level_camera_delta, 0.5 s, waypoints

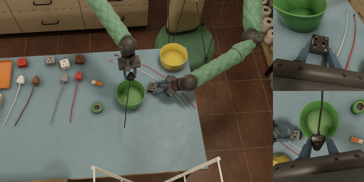R -34 1337 768, 4 96 -27, -98 -1 -20, 39. L 111 1463 763, -79 59 16, 20 0 98, 49. Camera 1484, 0 89 45, 100 0 0

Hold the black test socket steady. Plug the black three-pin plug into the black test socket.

R601533494500503499490 L500501500500500500490
